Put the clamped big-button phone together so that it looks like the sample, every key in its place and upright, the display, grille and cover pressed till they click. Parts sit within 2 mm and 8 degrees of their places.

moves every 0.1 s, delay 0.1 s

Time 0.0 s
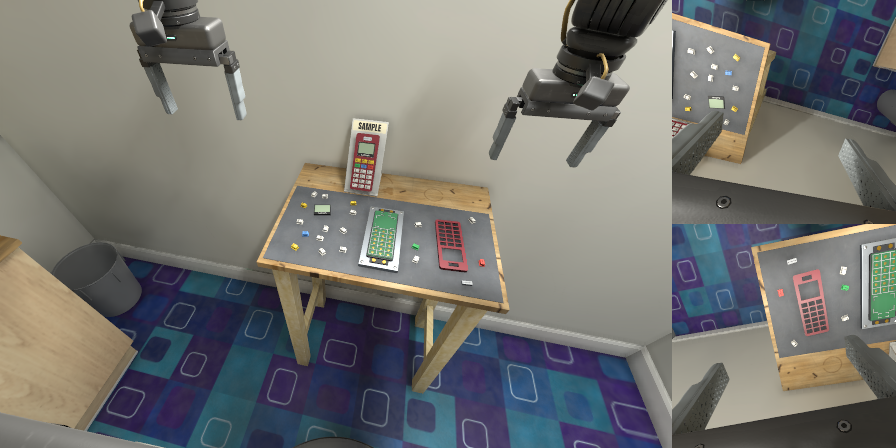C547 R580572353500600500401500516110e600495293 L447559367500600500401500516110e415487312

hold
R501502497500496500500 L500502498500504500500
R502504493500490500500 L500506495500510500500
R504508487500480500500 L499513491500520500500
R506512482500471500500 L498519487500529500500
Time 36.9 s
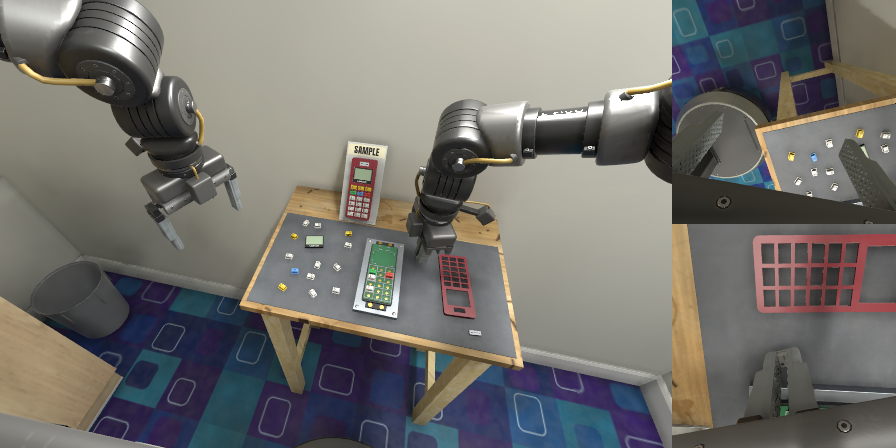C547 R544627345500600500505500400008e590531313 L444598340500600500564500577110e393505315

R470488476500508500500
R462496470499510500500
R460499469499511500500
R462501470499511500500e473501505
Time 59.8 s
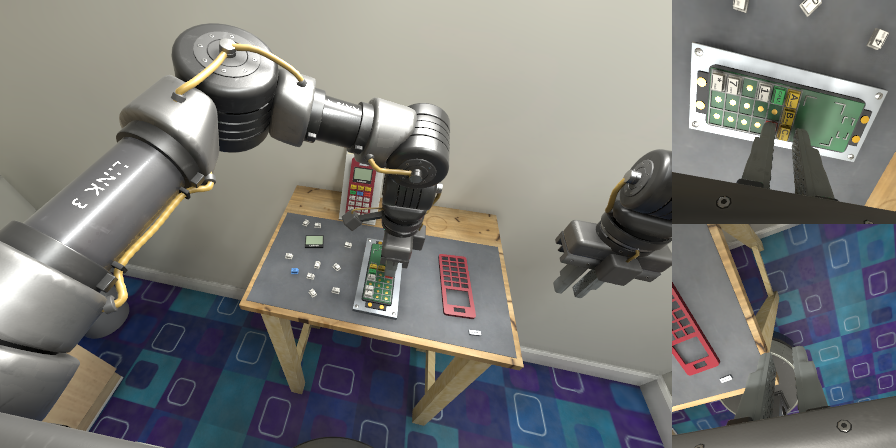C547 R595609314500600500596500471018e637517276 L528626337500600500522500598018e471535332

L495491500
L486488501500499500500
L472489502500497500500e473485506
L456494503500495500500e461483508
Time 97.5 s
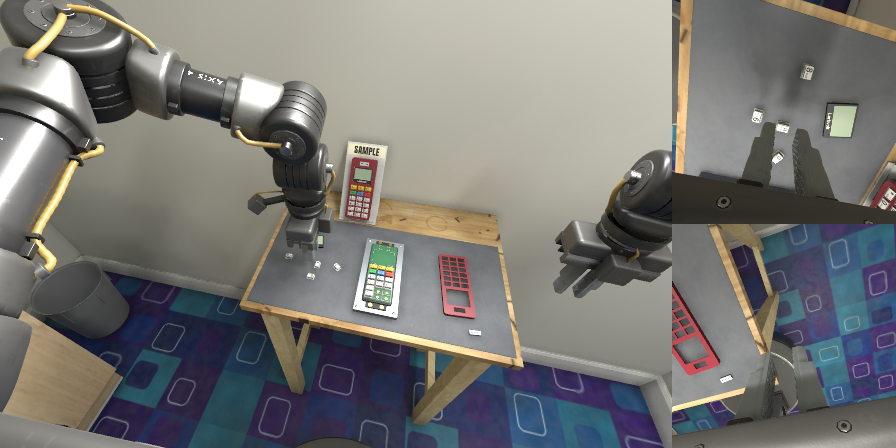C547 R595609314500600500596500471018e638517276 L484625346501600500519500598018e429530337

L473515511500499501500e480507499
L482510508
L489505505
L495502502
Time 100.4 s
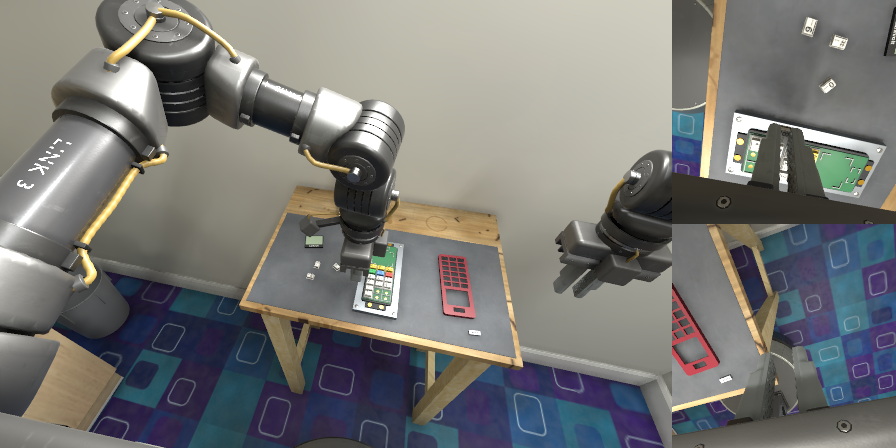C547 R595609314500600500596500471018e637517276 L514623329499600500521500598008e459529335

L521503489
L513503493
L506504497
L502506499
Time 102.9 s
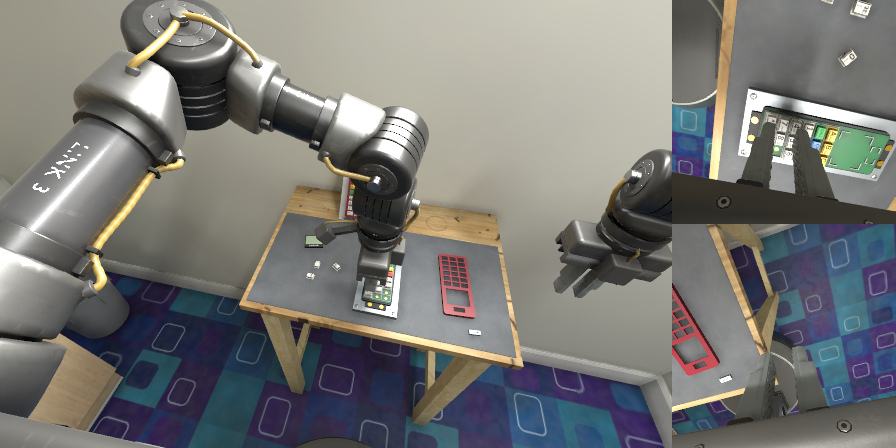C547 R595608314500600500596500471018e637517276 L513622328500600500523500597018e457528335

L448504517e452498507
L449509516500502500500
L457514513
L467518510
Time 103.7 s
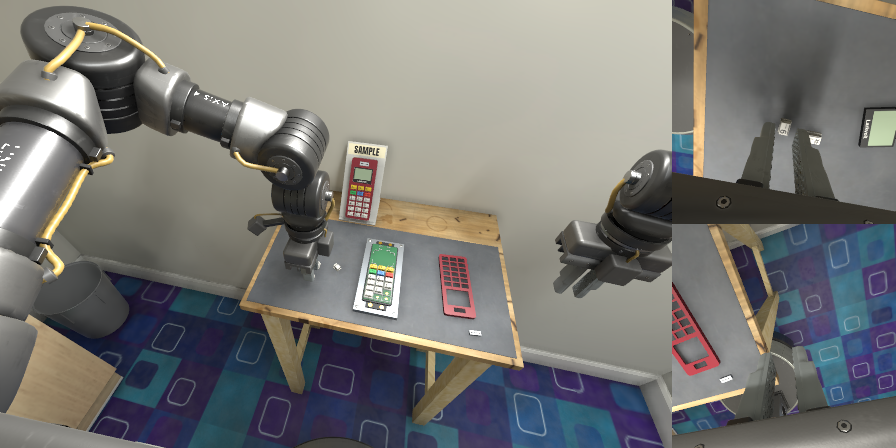C547 R595609314500600500596500471018e637517276 L487630336500600500525500597018e433532338

L500500500500501500500
hold
hold
L500502500
L500505500
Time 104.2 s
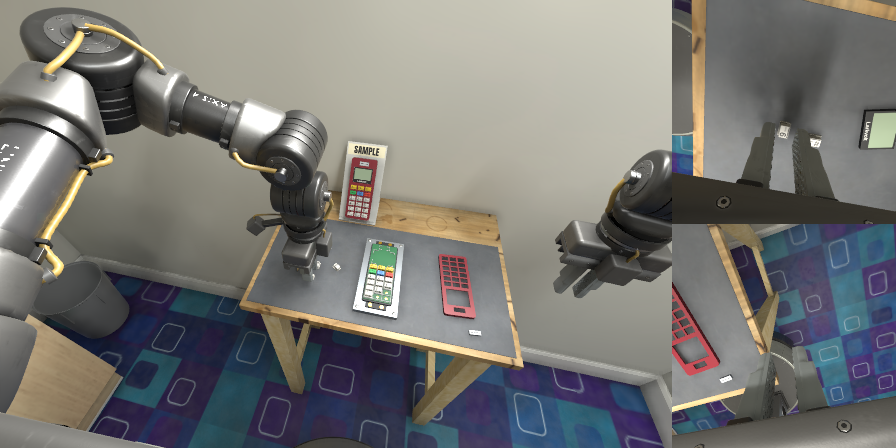C547 R595609314500600500596500471018e637517276 L487630336500600500526500597018e433533338

L500506500
L500504500
L500502500
L500501500500500500491
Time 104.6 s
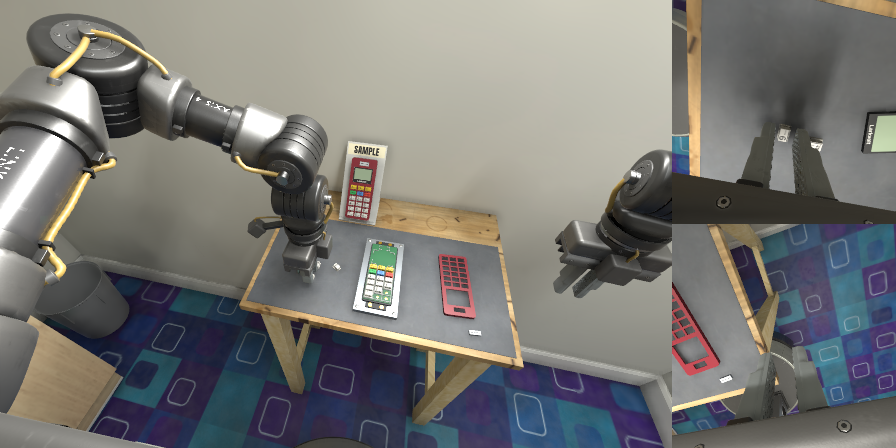C547 R595609314500600500596500471018e637517276 L487632336500600500526500597018e433534338

hold
hold
hold
hold
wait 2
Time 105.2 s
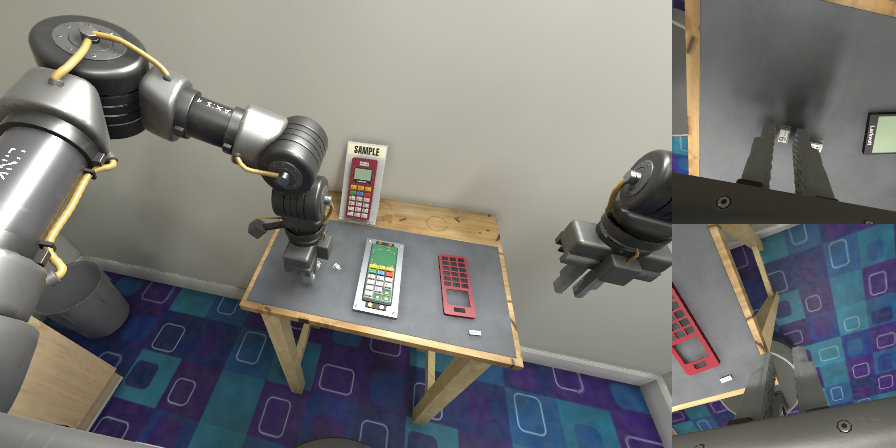C547 R595609314500600500596500471018e637517276 L487632336500600500526500597009e433534338

L500500500500500500497
hold
hold
hold
L500496499
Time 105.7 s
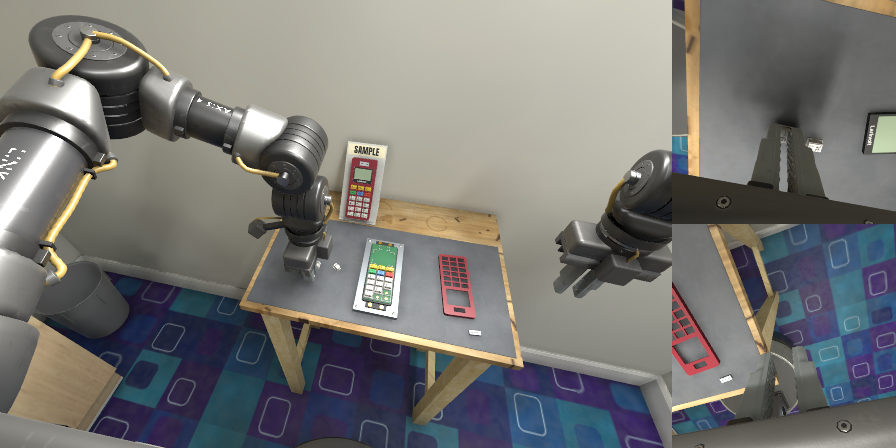C547 R595609314500600500596500471018e637517276 L487632336500600500526500597008e433534338

L500492499500502500500
L503486499500507500500
L507482498500515500500
L512481496500527500500e512481496
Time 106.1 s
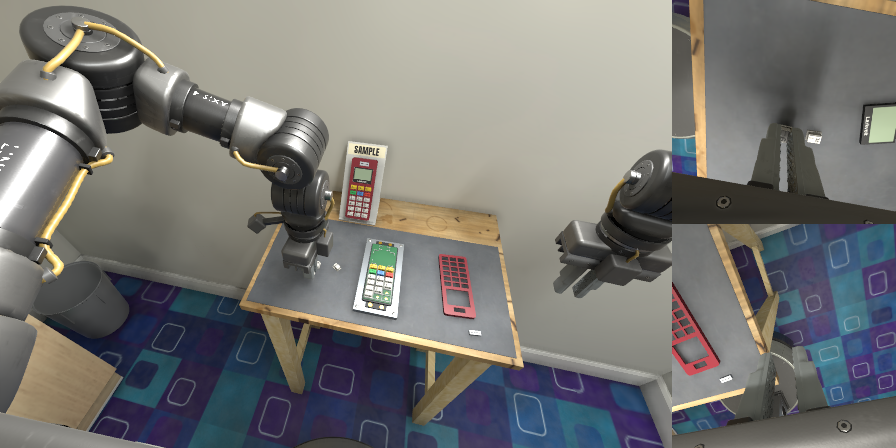C547 R595609314500600500596500471018e637517276 L489627336500600500535500594008e434531338

L515485495500537500500e516482496
L519491494500545500500e522486496
L521497493500549500500
L522499493500552500500
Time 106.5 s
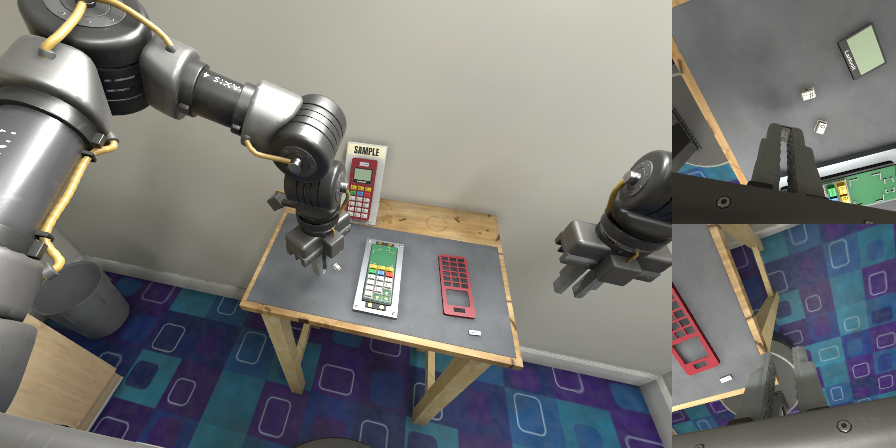C547 R595609314500600500596500471018e637517276 L496623334500600500581500559008e441525336

L522500493500553500500
L522500493500553500500e526492495
L522500493500553500500e526491494
L522499493500552500500e525491493
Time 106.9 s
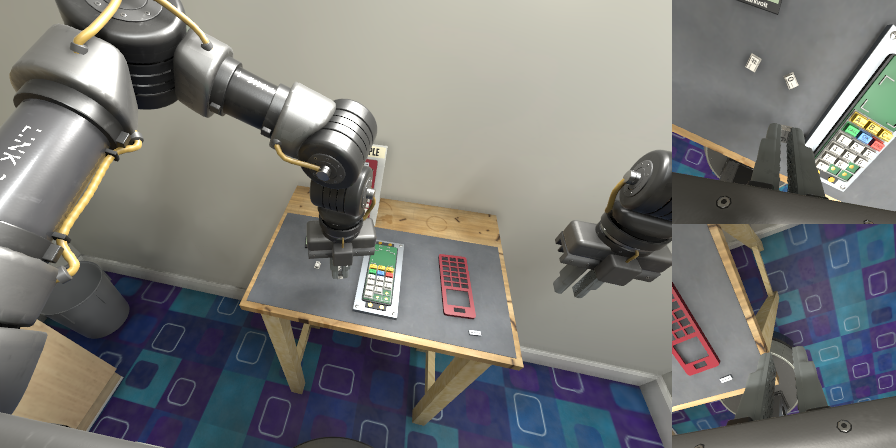C547 R595609314500600500596500471018e637517276 L505623331499600500599501489008e452522334

L522500493500552499500e525493492
L522500493500552499500
L522500493500553499500
L522499493500553500500
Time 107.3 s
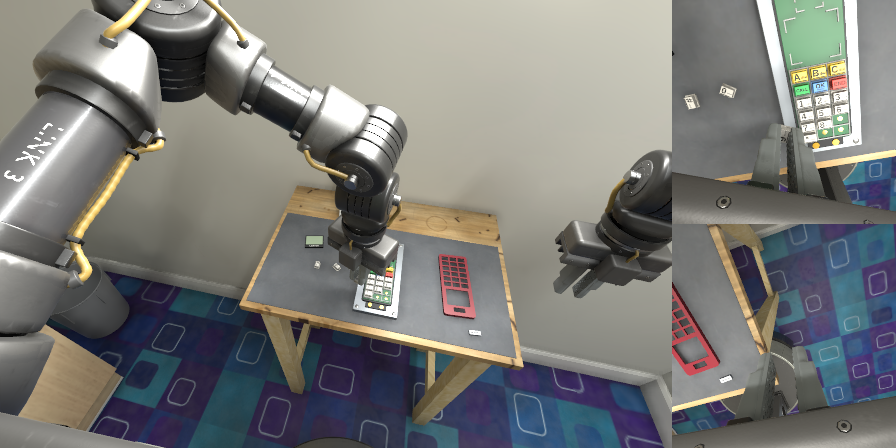C547 R595609314500600500596500471018e637517276 L513623328500600500567500426008e462519331

L522500493500552500500
L520500493500547500500
L517500495500541499500e519492489
L513501496500533499500e516494491
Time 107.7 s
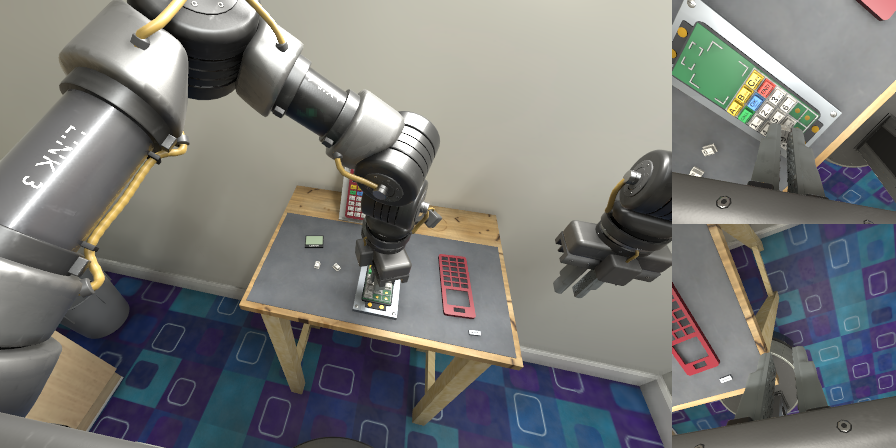C547 R595609314500600500596500471018e637517276 L521623326499600500514500401008e469518328

L510503496500526499500
L507503497500517500500
L504503499500510500500
L502504500500505500500
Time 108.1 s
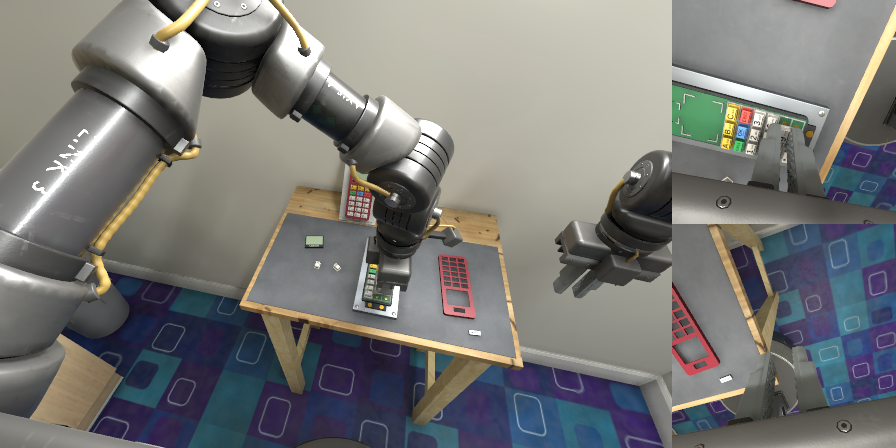C547 R595609314500600500596500471018e637517276 L525624325500600500481500402008e474516325

L500505500e499509504
L500505500e497511506
L500504500e497510505
Le499506503
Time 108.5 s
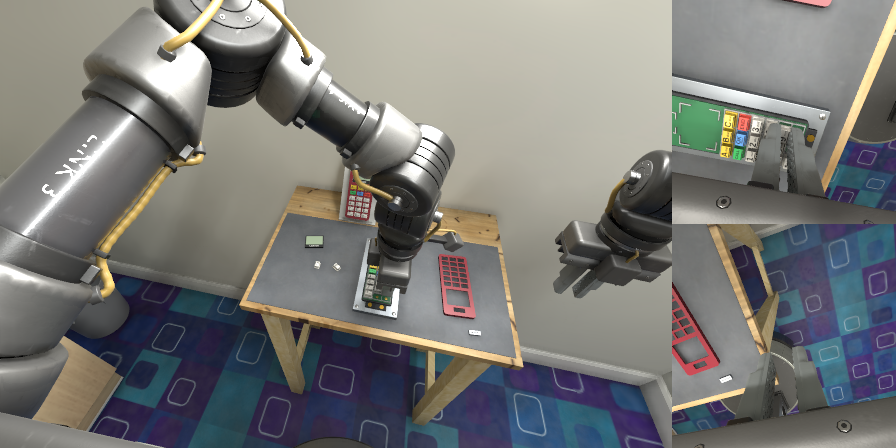C547 R595609314500600500596500471018e637517276 L525626325500600500478500402008e474519326

L500501499
hold
hold
hold
L499500500500500500510
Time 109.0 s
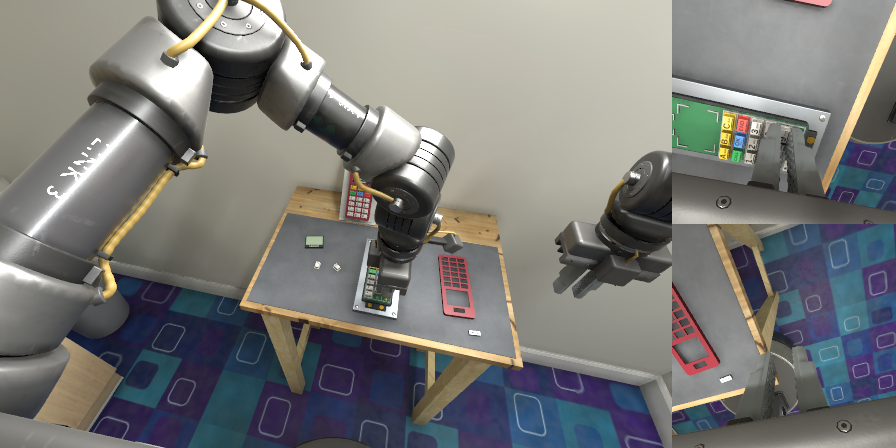C547 R595609314500600500596500471018e637518276 L525627324500600500478500402008e474521327

hold
L500500500
hold
L500499500
L500497500
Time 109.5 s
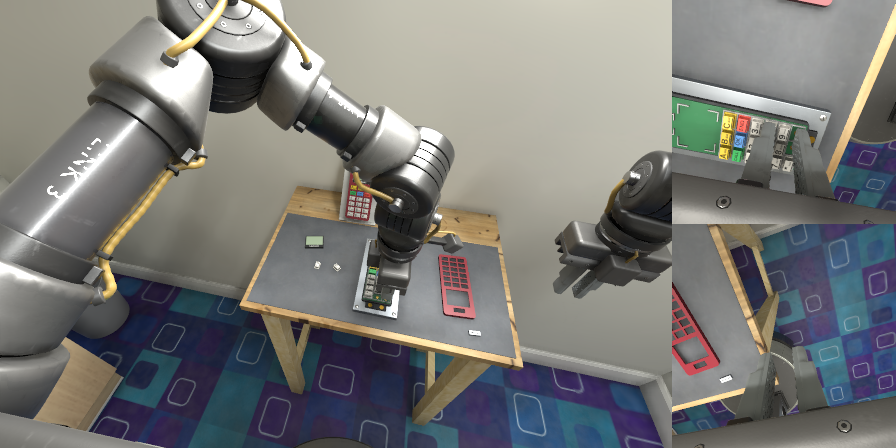C547 R595609314500600500596500471018e637518276 L525627324500600500478500402018e474521327

L499494501500501500500
L493490505500505500500
L485487510500511500500
L474491518500518500500
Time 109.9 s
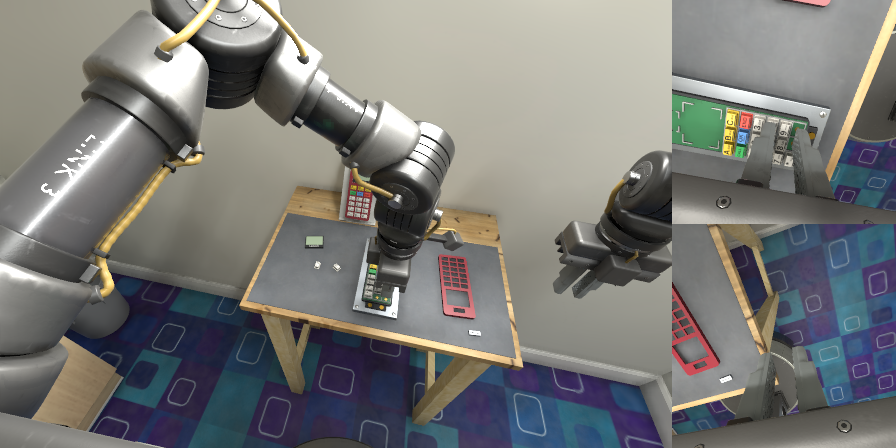C547 R595609314500600500596500471018e637518276 L524625325500600500476500403018e473519327

L466497524500524500500
L462504528500527500500
L464509527500527500500
L470515522500523500500e472513512
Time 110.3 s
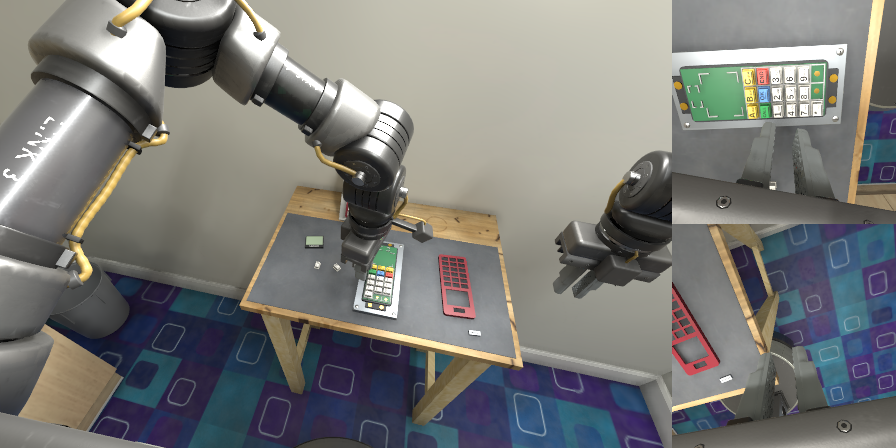C547 R595609314500600500596500471018e637518276 L510623335500600500444500417018e460515330

L477518517500517500500e476521513
L484515512500511500500e483519510
L490509507500507500500e490512506
L496503503e495506503
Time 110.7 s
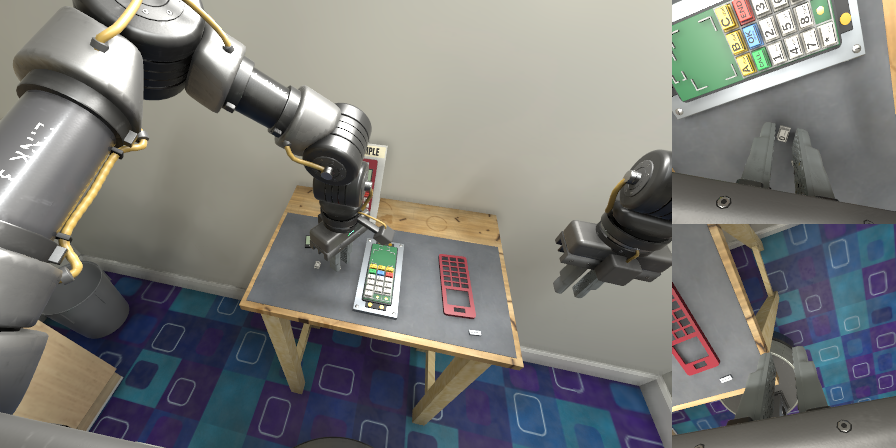C547 R595609314500600500596500471018e638517275 L502629342500600500427500431018e452522334

L499501501e498503501
L500500500
hold
hold
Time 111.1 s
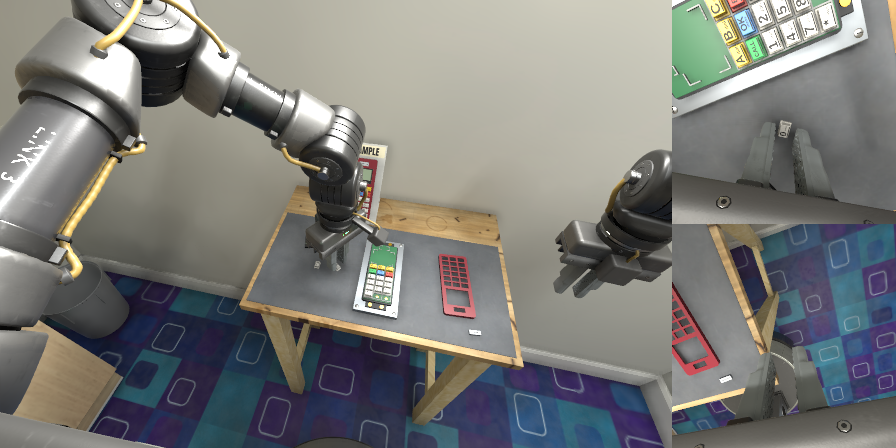C547 R595608314500600500596500471018e637517276 L501629342500600500426500433018e451522334

hold
L500503500
L500505500
L500506500
L500504500
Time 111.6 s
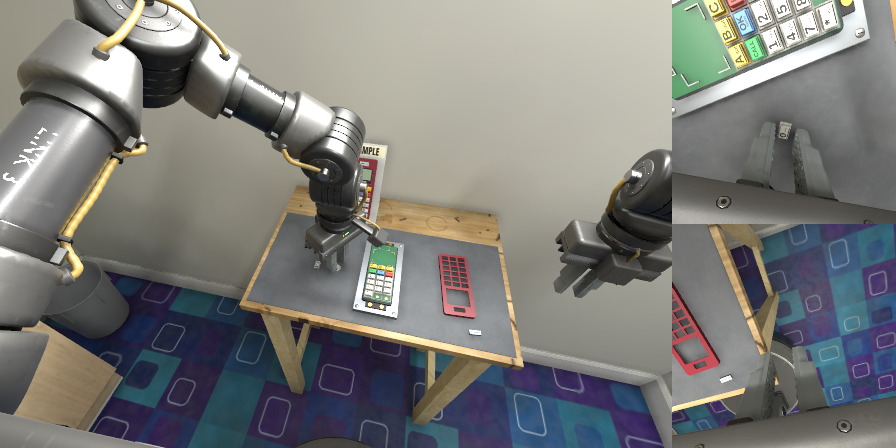C547 R595608314500600500596500471018e637517276 L501631342500600500426500433018e452523335

hold
L500501500500500500491
hold
hold
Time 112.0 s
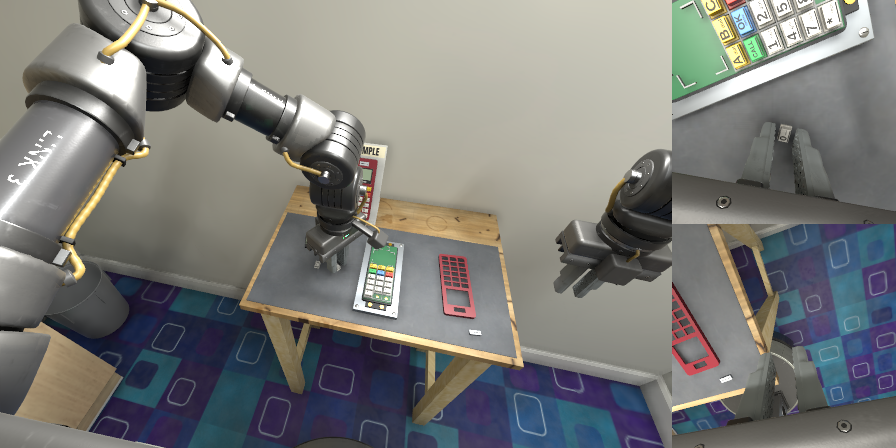C547 R595608314500600500596500471018e637517276 L501632342500600500426500433018e452524335

hold
L500499500500500500497
L500496500
L500492499
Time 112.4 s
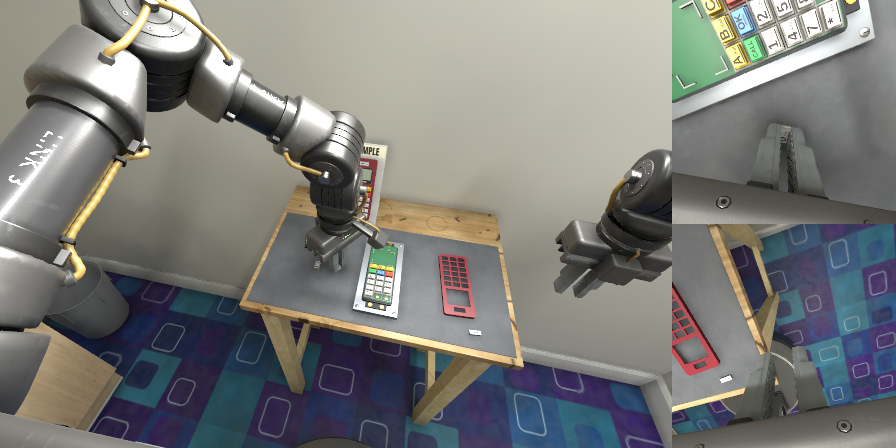C547 R595608314500600500596500471018e637517276 L501632342500600500426500433008e452524335

L505483494500495500500
L511476488500490500500
L520479479500482500500
L527488472500476501500
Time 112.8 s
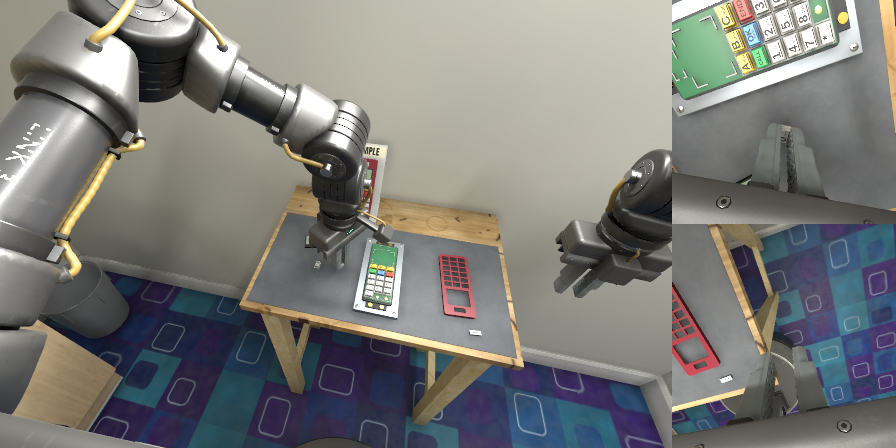C547 R595608314500600500596500471018e637517275 L503626340500600500431500428008e452520333

L530497468500473500500
L530500470500473500500
L524501475500478500500
L518501480500483500500
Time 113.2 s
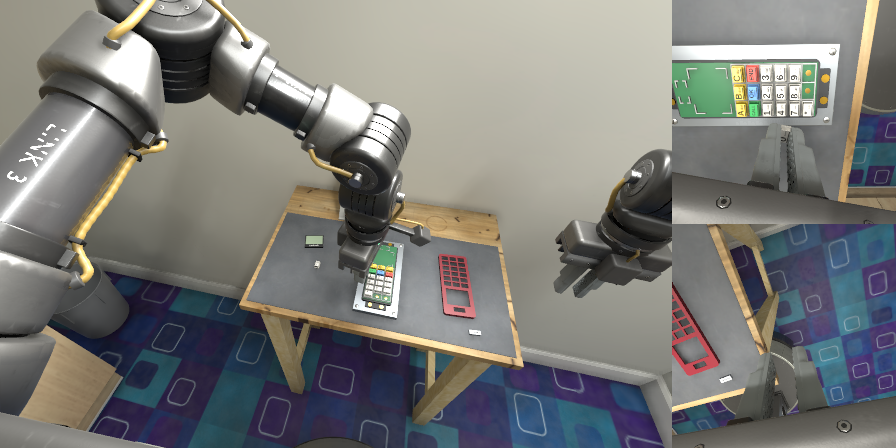C547 R595608314500600500596500471018e637517276 L514623329500600500460500408008e461521332

L511503487500489500500
L507504492500493500500
L504505497
L501506499
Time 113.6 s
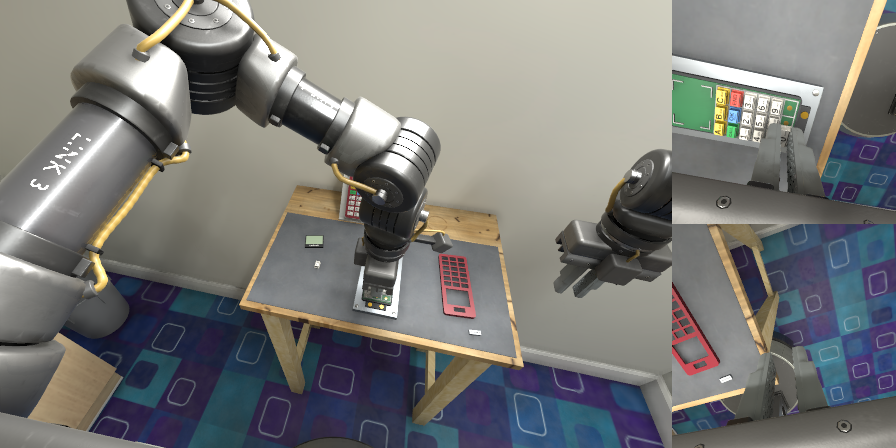C547 R595608314500600500596500471018e637517276 L520624323500600500477500403008e467523331

L500506500
L500504500
L500502500
hold
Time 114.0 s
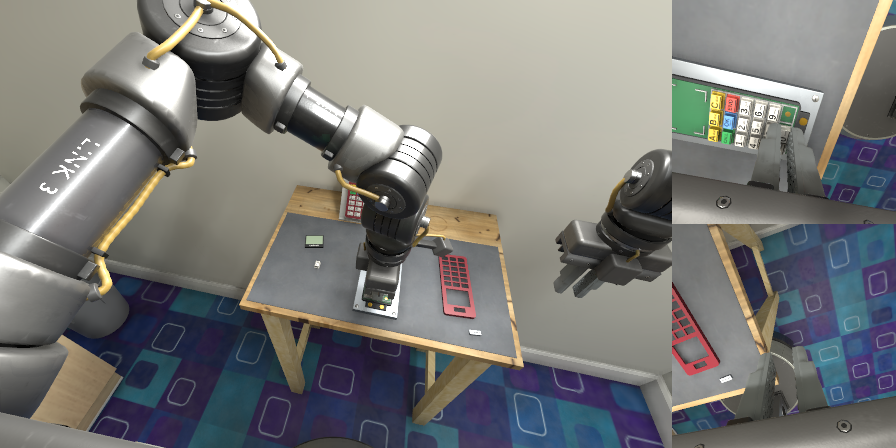C547 R595608314500600500596500471018e637517276 L520626322500600500478500403008e468525331

hold
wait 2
L500500500500499500510
hold
hold
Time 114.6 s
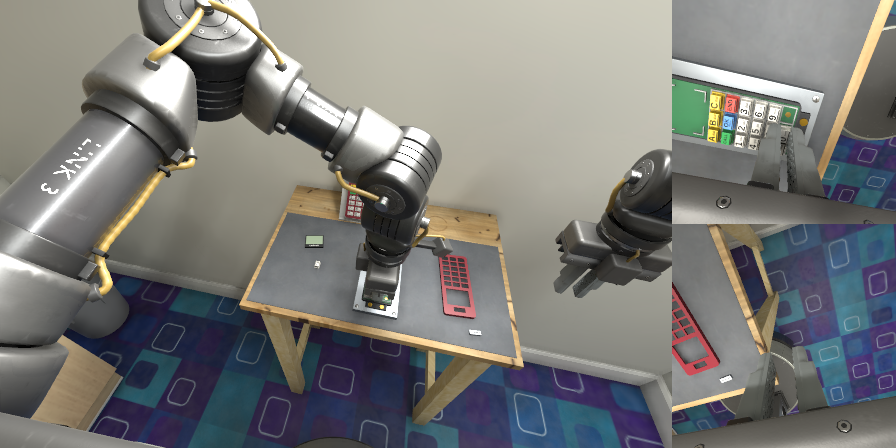C547 R595608314500600500596500471018e637517276 L520626322500600500478500402018e468525331

hold
L500498500
L499496500
L497492501500497500500
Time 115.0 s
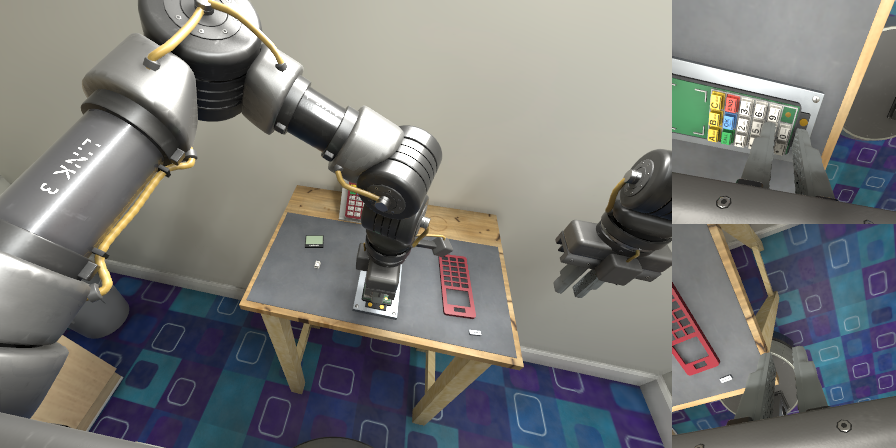C547 R595608314500600500596500471018e637517276 L520626322500600500478500402018e468524331

L493488504500490500500
L487489510500480500500
L479493515500470500500e477496506
L473498519500461500500
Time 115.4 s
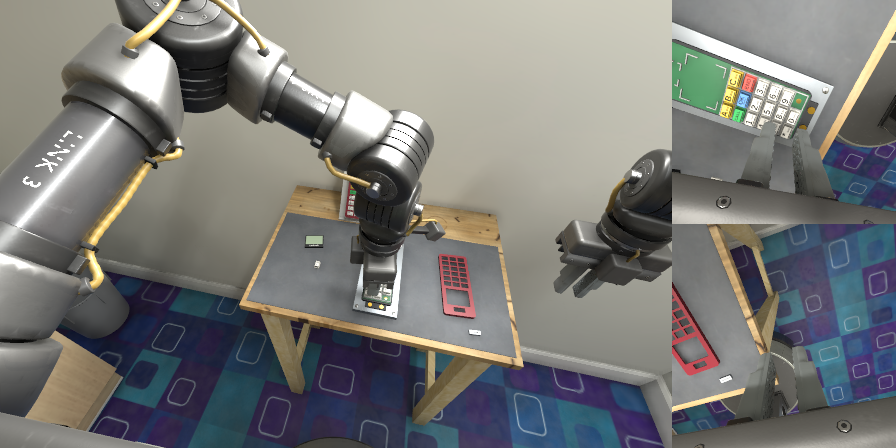C547 R595608314500600500596500471018e637517276 L515622326500600500503500400018e462522332

L469500522500454500500
L467501523500451500500
L467500523500450500500
L468504522500452500500
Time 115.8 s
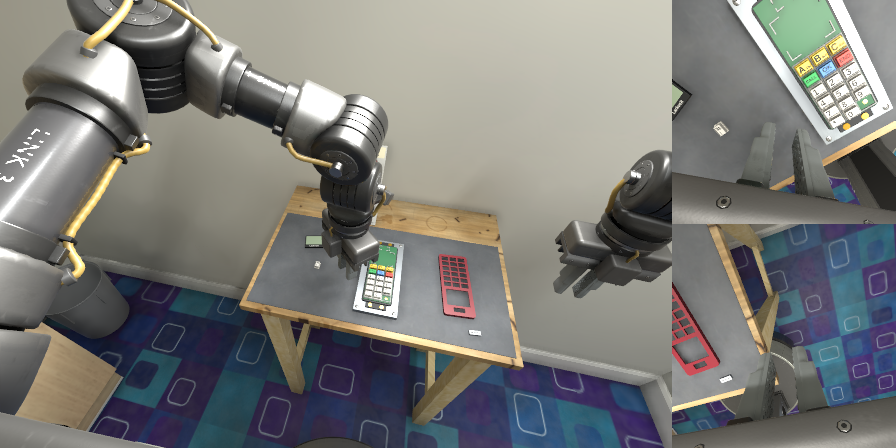C547 R595609314500600500596500471018e637517276 L502622335500600500564500423018e448525336

L472512520500457500500
L476518517500464500500e480514504
L482517514500472500500e486513503
L487512509500481501500
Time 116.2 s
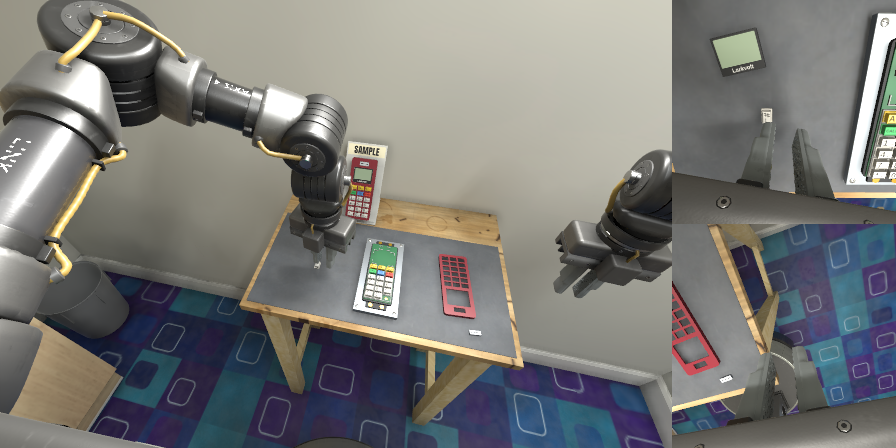C547 R595608314500600500596500471018e637517275 L493627342500600500594500465018e438531338

L491507505500488501500
L495504503501493500500
hold
L500500500
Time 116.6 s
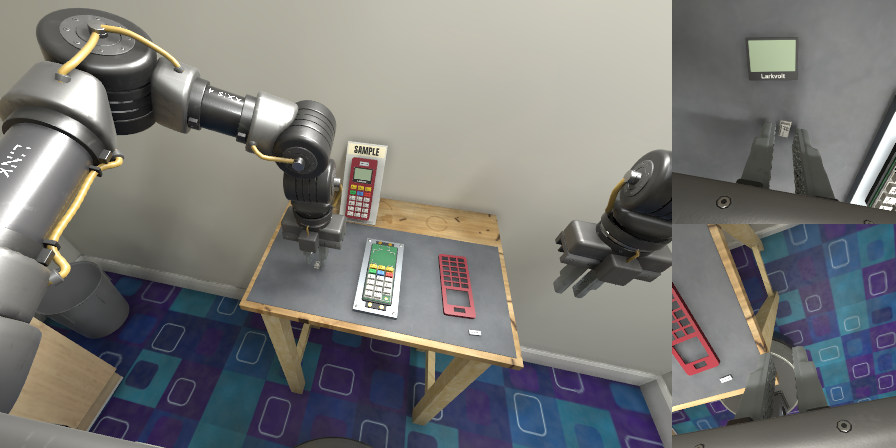C547 R595609314500600500596500471018e637517276 L490630344500600500597500477018e436533338

hold
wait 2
L500503500
L500505500
L500506500
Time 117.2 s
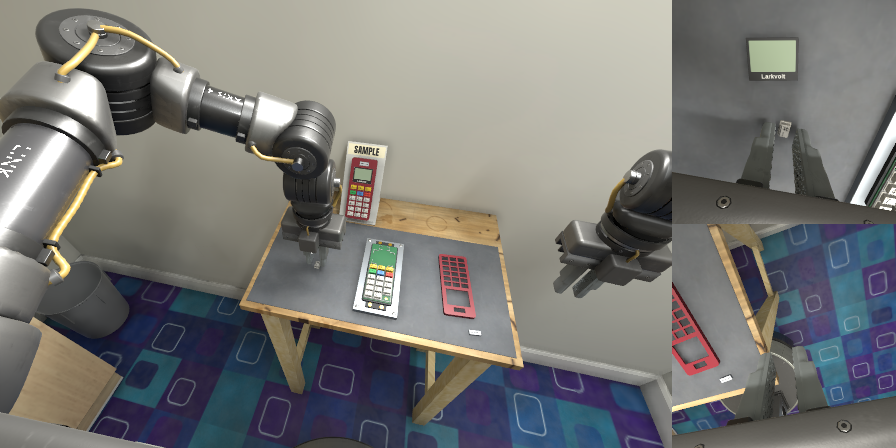C547 R595609314500600500596500471018e637517276 L490630344500600500597500477018e436533338

L500504500
hold
L500501500500500500491
hold
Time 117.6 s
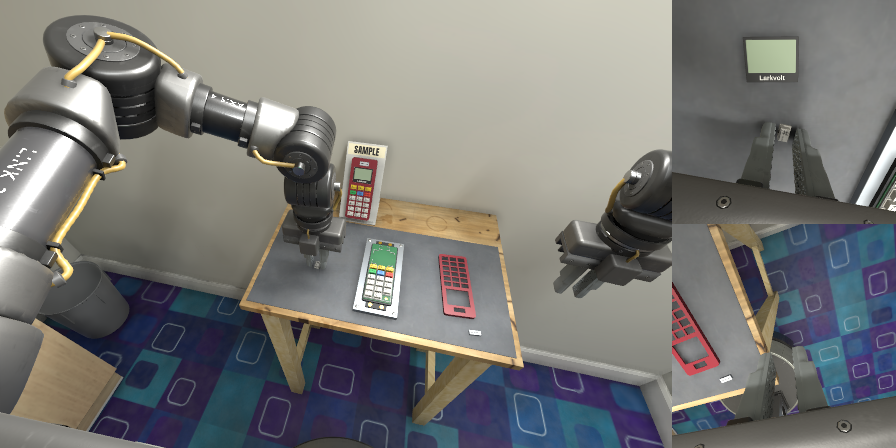C547 R595609314500600500596500471018e637517276 L490632343500600500597500477018e436534338

hold
hold
L499499500500500500497
L499496500
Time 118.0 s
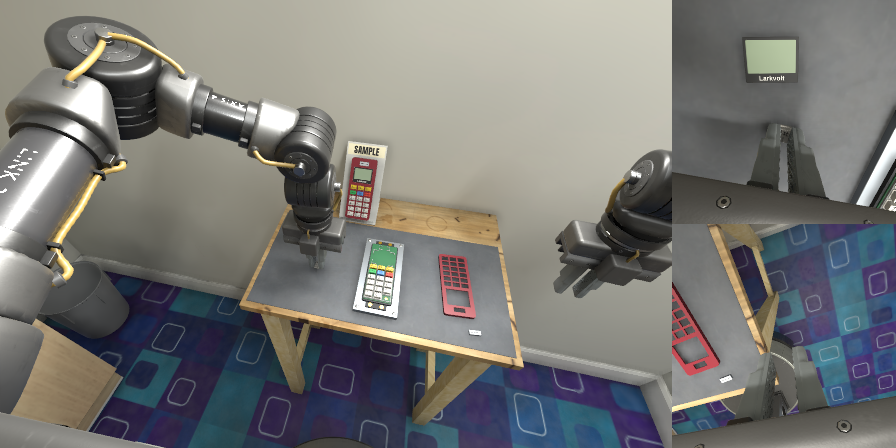C547 R595609314500600500596500471018e637517276 L490632343500600500597500477009e436535338

L501492499500499500500
L505486496500493500500
L511481493500485500500
L520481487500474500500
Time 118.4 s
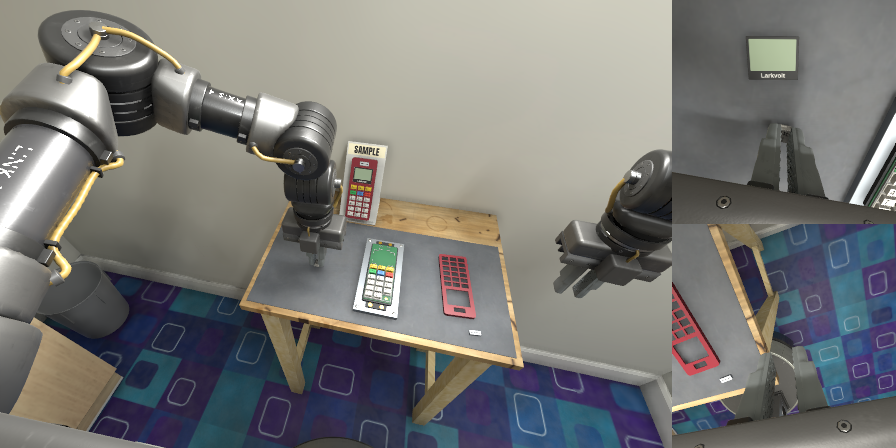C547 R595609314500600500596500471018e637517276 L492628343500600500599500483008e437532338

L527485482500465500500
L533492478500457500500e533492496
L536497476500451500500e538494495
L537500476500449500500e538501495
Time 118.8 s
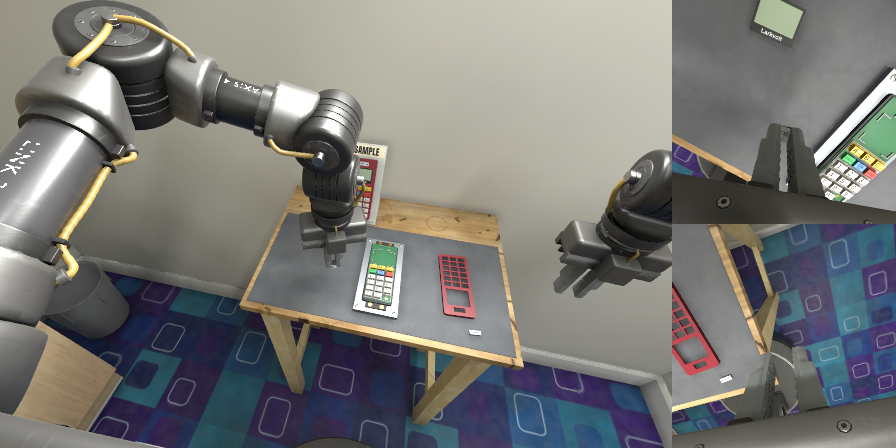C547 R595609314500600500596500471018e637517276 L501623337500600500597500525008e445530337

L537500475499450500500e538500493
L534500478499454500500e535498492
L530500480500459500500e530501493
L524502484500468500500e523507495
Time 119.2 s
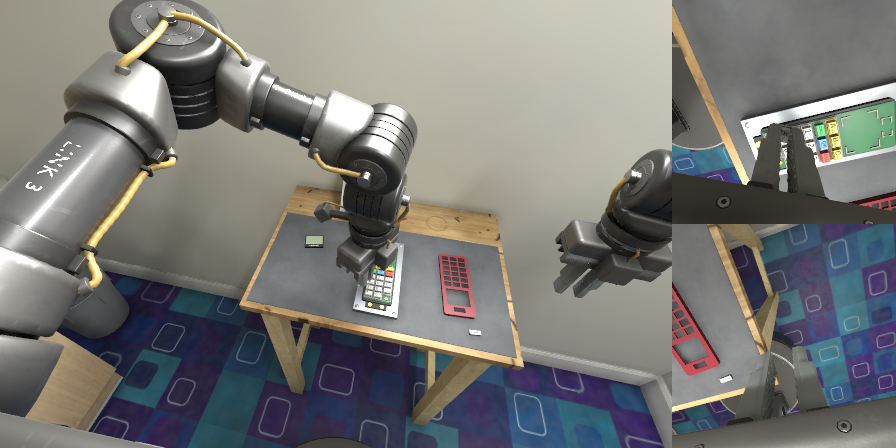C547 R595609314500600500596500471018e637517276 L517623326500600500554500584008e463530334

L518503488500475500500e518502495
L512503493500483499500e513497495
L507503495500490499500e508495496
L503504497500496500500
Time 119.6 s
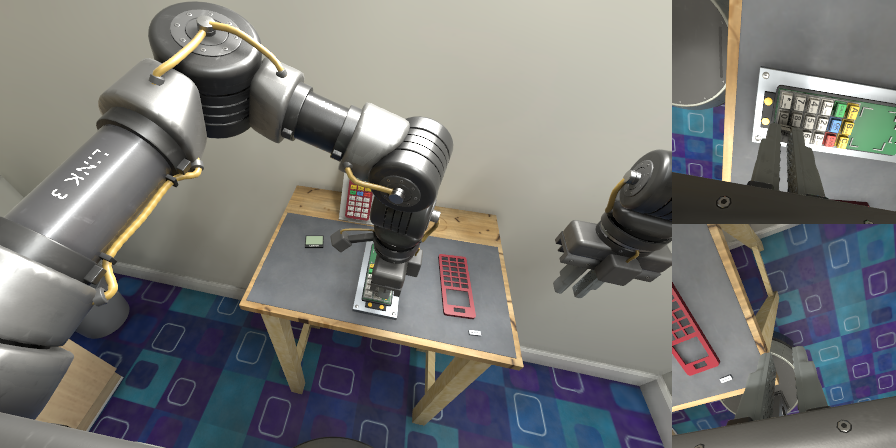C547 R595609314500600500596500471018e637517276 L524624322500600500524500597008e469530332

L500505499
L500505500
L500504500
L500502500
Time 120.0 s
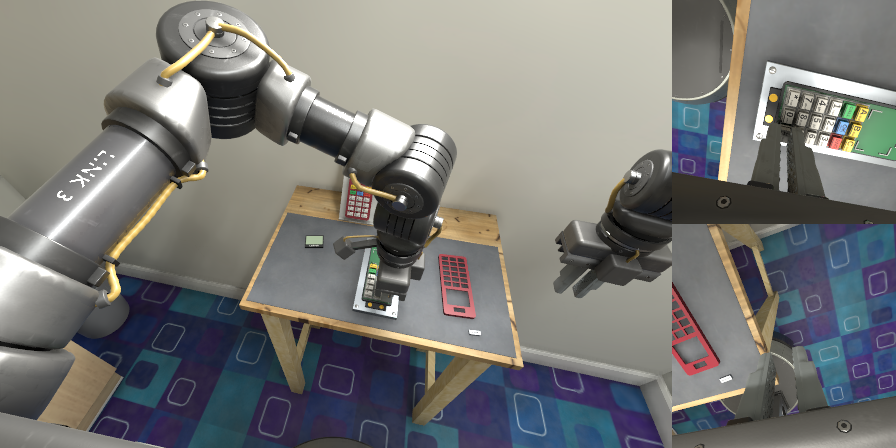C547 R595609314500600500596500471018e637517276 L524626321500600500523500597008e470531332

L500501500500499500500
hold
hold
hold
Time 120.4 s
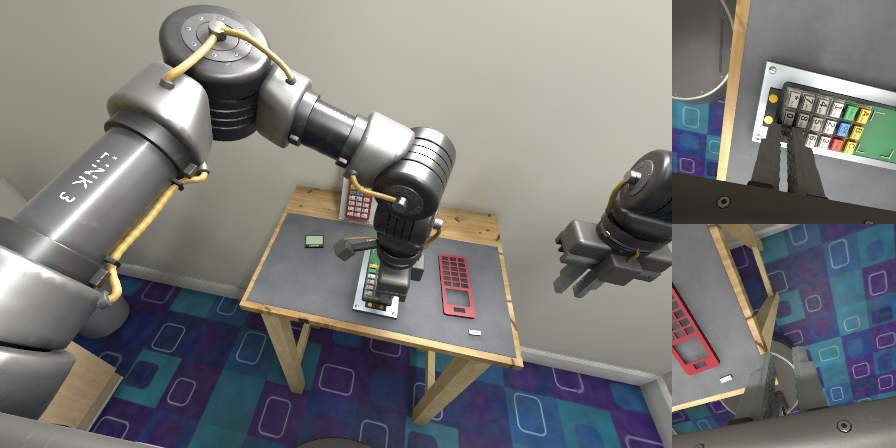C547 R595609314500600500596500471018e637517276 L524626321500600500522500598008e470531332

L500500500500500500516
hold
hold
hold
hold
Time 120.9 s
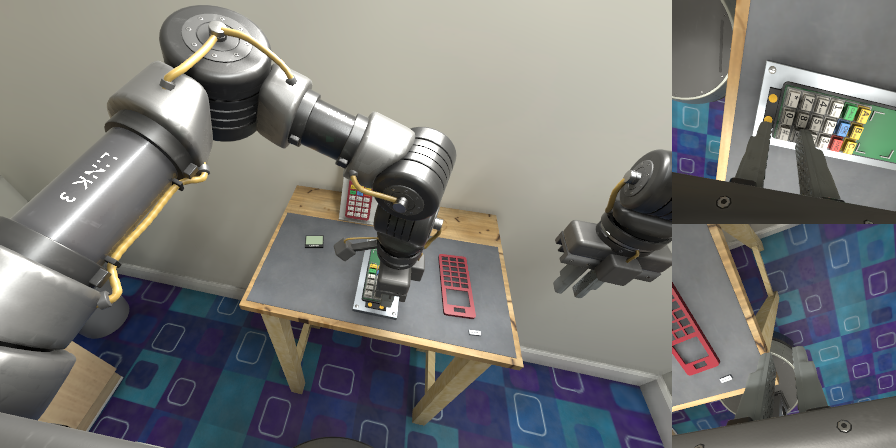C547 R595609314500600500596500471018e637517276 L524626321500600500522500598024e470531332

hold
L499498500
L499495500
L497492503500503500528
L492488508500509500500
L484489517500518500500
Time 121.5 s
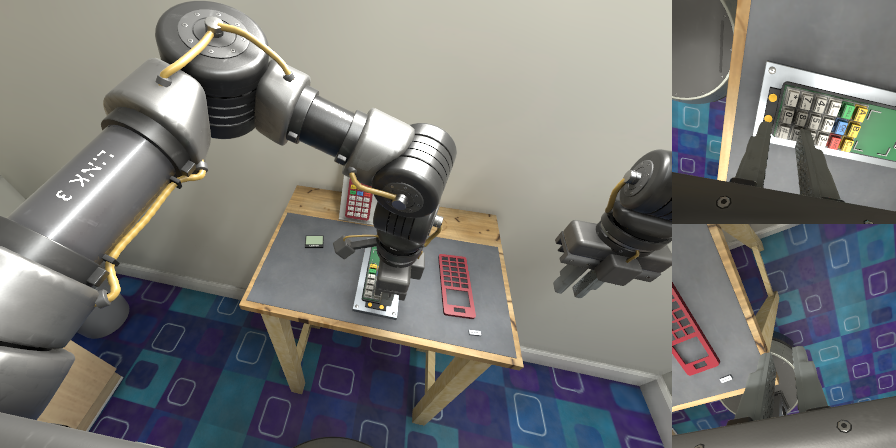C547 R595609314500600500596500471018e637517276 L523624322500600500524500597024e468529332

L475494526500526500500
L467498534500534500500
L462500539500539500500e466488505
L460500542500542500500
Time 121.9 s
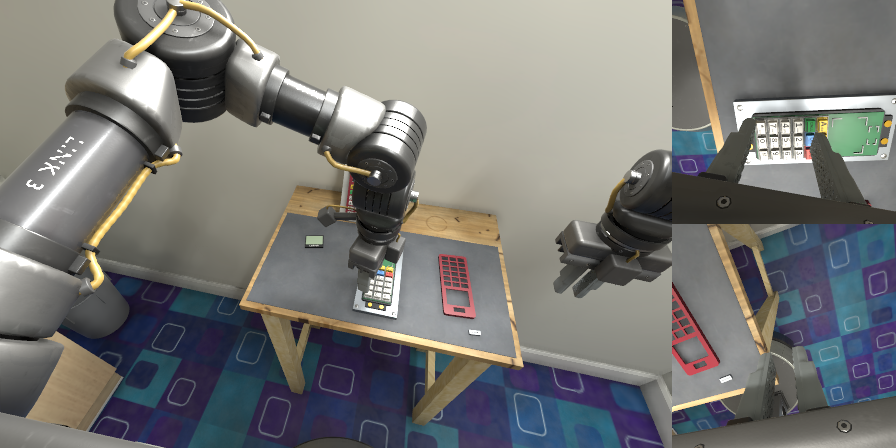C547 R595609314500600500596500471018e637517276 L513622333500600500559500580052e456524334

L460499543500543500500
L461504541500542500500
L465512537500537500500
L471518530500531500500
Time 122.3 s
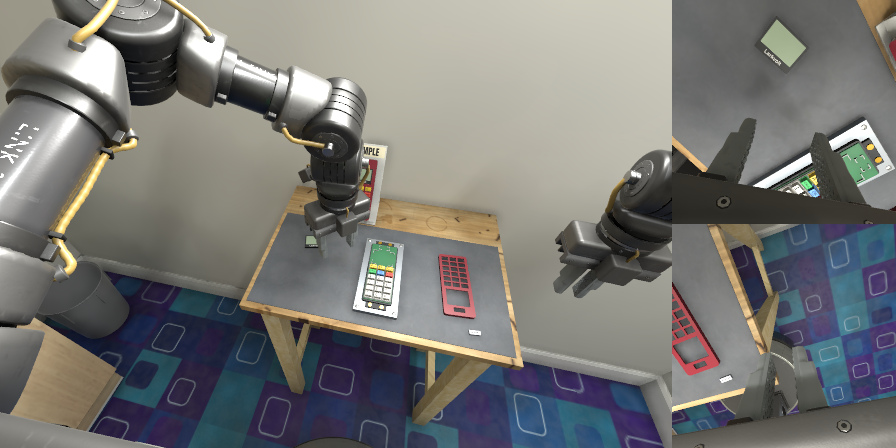C547 R595609314500600500596500471018e637517276 L497623350500600500594500535052e445523335

L478517524501525500500e486511504
L484512517501518500500e489512504
L489507511501511500500
L494503506500506500500
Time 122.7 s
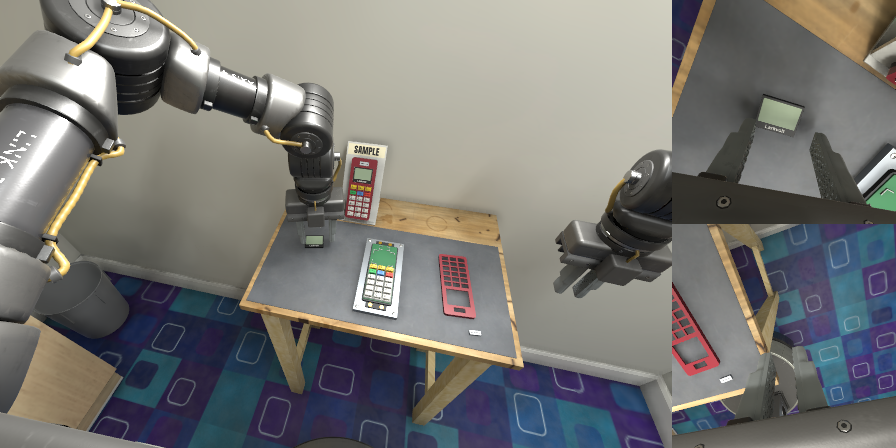C547 R595609314500600500596500471018e637517276 L489629358500600500600500506052e441526336

hold
hold
hold
hold
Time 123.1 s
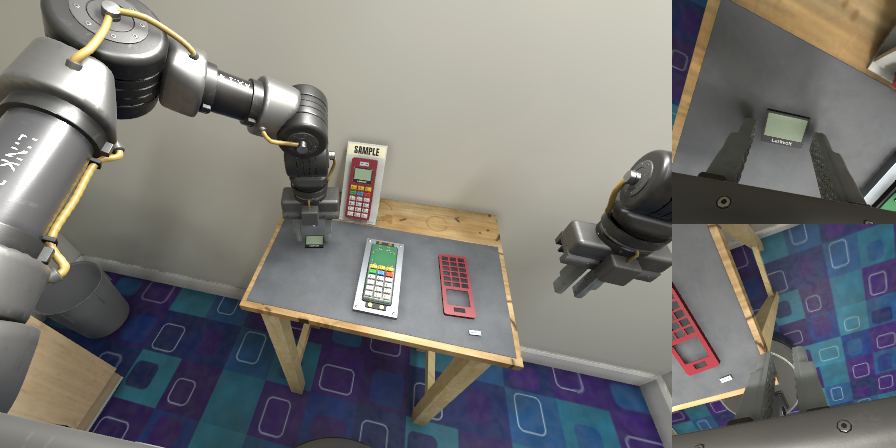C547 R595609314500600500596500471018e637517276 L488630360500600500600500500052e440527337

L500504500
L500508500
L500509499
L500506499
